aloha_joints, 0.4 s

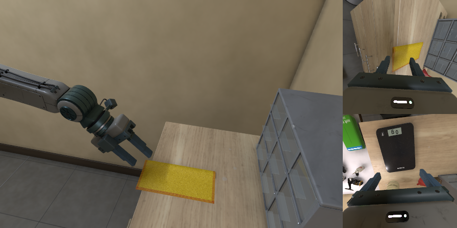R joints 47 -22 50 -15 -99 14, 712 10 189, 0 0 -100, 0 100 0, 110. L joints -14 29 99 23 -40 -83, 505 422 43, 70 0 -72, 72 0 70, 55. Torso joints 945. Camera 652 32 500, -13 79 -60, 98 19 4
[-0.244, 0.499, 1.723, 0.400, -0.692, -1.456, 0.50, 0.828, -0.387, 0.864, -0.261, -1.726, 0.251, 1.00, 0.945]

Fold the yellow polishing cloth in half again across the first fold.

[-0.259, 0.439, 1.586, 0.430, -0.398, -1.560, 0.35, 0.828, -0.387, 0.865, -0.262, -1.725, 0.250, 1.00, 0.945]
